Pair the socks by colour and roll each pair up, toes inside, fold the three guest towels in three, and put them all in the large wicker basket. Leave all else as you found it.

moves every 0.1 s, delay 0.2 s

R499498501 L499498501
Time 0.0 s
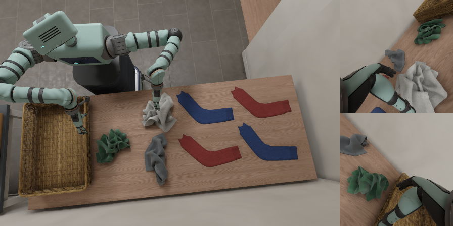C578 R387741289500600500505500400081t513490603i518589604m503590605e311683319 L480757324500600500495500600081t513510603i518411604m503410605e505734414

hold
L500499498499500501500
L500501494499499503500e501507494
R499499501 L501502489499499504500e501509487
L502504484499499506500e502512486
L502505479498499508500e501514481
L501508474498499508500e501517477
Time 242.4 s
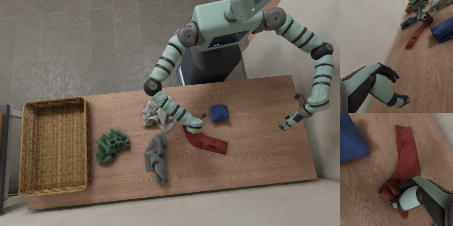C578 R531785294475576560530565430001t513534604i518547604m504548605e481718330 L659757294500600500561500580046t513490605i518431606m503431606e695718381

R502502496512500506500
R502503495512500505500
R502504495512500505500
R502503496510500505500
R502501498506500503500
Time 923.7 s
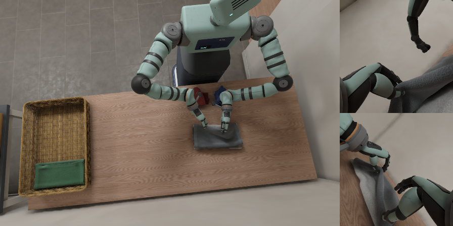C578 R547773295523590462546456423059t513504605i518575605m503575605e466699330 L577773284493563423506578563008t513473606i518452607m504452606e646727342

L499494499m500507499
L500493498501500500500i499504499m500507499
L500492497502500500500t500491498i500504499m500502499e498490497
L499491496t501485496i500508497m500503497e497489496
L499489495501500499500t501479494i499512496m500505497
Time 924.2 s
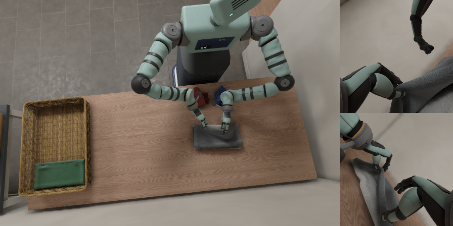C578 R547773295523590462546456423059t513504605i518575605m503575605e466699330 L577771283493565425506576565008t513476606i518454607m503457607e646724341

L500488495t502477493i498513495m501507497
L500487494501500500500m501507497
L500487494
L500489495
L500492497
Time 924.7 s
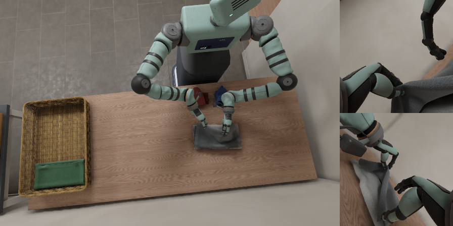C578 R547773295523590462546456423059t513504605i518575605m503575605e466699329 L577765279493567426506574567003t512472606i516456606m504456606e646719341

hold
hold
hold
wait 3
R502499502498500499500t500499500i500501500m500501500 L500498501500503500500
R504499502496501498500t500497500i500503500m500503500 L500498501500507500500e503489501
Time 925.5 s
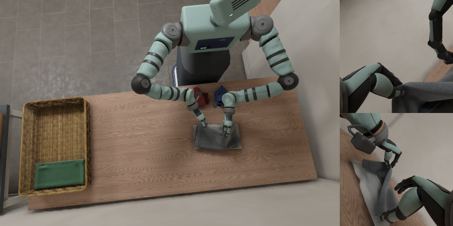C578 R547773295523590462546456423059t513504605i518575605m503575605e466699329 L577764278493567426506574566003t512472606i516456606m504456606e646717340

R506500502495503497500 L501498501500511500500
R507500502493504497500t500497500i500503500m500503500 L502498501500513500500
R509501502492505497500 L502499501500513500500
R510501501492506496500t500498500i500502500m500502500e513522494 L502498500500513500500
R512501500492508496500t500498500 L501498500500512500500
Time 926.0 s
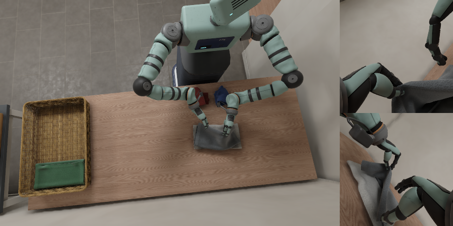C578 R549773296524585453540447425065t513501605i518578606m503578605e469707328 L577764278480567428518574564003t512472606i516456606m504456606e650711342

R514501499493509497500t500498500i500502500m500502500 L501498501500512500500e511499506
R514501498493509497500 L501498501500511500500
R514501497493509498500 L502498501500509500500e508503505
R511501495494508498500 L501498501500506500500
R508501493494506498500t500502500i500498500m500497500
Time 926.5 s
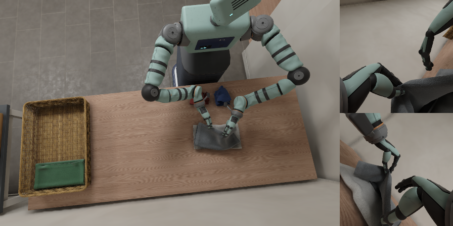C578 R557774294521576438525435428070t513498605i518581606m503580605e478722325 L577764278465567434532574559003t513472606i516456606m504456606e656709345

R505502491495504499500i500499500m500499500
R504502490497503499500t500508501i500495501m500497500
R502502491498502499500t500503500i500497500m500497500e508502498
R500501492498501500500i500499500m500499500
R499501493498501500500t500506500i500496500m500497500
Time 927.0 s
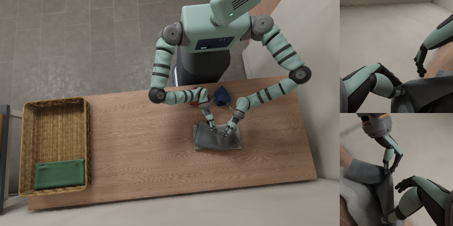C578 R560776289516570431516429432064t513502605i518578606m503578605e484728325 L577764278463567436534574558003t513472606i516456606m504456606e656710346

R499501494498501499500t500501500i500499500m500496500e501506502
R499501494498501499500t500502500i500497500m500495500
R498501494t500501499i500496499m500495500
R498501494499500500500t500505500i500492500m500495500
R499500494t500504500i500496500m500495500
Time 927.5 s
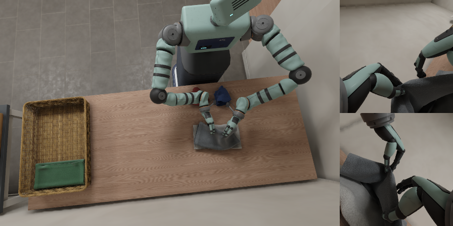C578 R560777284516567428514426434056t513505605i518574606m503573605e484730326 L577764278463567436534574558003t513472606i516456606m504456606e656710346

R499500494t500504500i500495500m500495500
R498499494i500495500m500495500
R498499494t500503500m500495500
R498499495t500504500i500495500m500496500
R498499496t500504500i500497500
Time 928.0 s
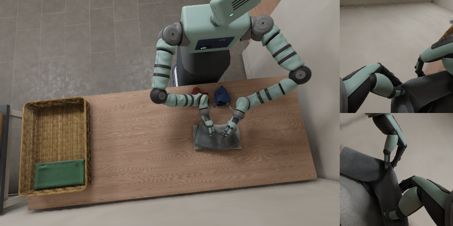C578 R559778280516567427514426435043t513510605i518566606m503566605e484729325 L577764278463567436534574558003t513472606i516456606m504456606e656710346

R499499497t500504500
Rt500503499i500497499m500498499
Rt500509499i500493499m500495499
Rt500502500i500501500m500499500
Rm500501500
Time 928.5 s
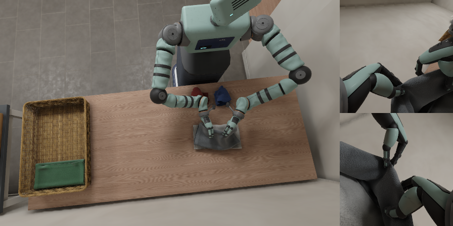C578 R559778278516567427514426435033t513515604i518561605m503562605e484729325 L577764278463567436534574558003t513472606i516456606m504456606e656710346

hold
Rt500498500m500502500
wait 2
Rt500501500i500499500 Lt502479492i500513495
Rt500506499i500496499m500499500 Lt502478492m500507496
R499498501500501500500t500503500i500498500 Li501514494
Lt502478492
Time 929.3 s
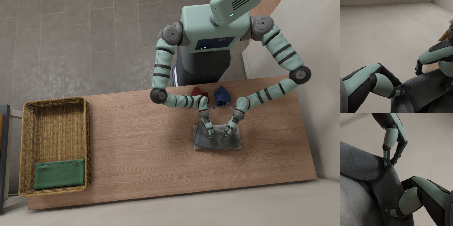C578 R559778278516567427514426435032t513517604i518561605m503562605e484729325 L577764278463567436534574558003t512472606i515456606m504457606e656710346

R500498502t500506499i500497500m500498500
Rt500504500i500496500m500496500 Li496512495
Ri500495500m500496500 Lt501477491m501508496
Rt500502500i500496500m500496500 Li495512495
Rt500499500i500499500
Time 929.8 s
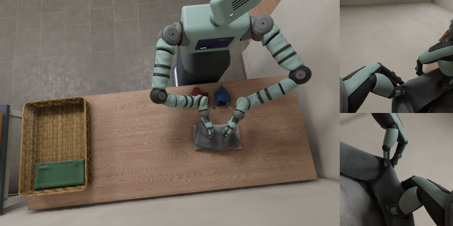C578 R559778278515567427514426434022t513523604i518557605m503559605e484729325 L577764278463567436534574558002t512472606i518457606m503457606e656710346

Rt500505499i500497499 Lt503477492
Rt501512497i500493498m500497499 Li502513495
Rt501516495i499490497m500496498
Rt501513496m500496499
Ri499494498m500497499
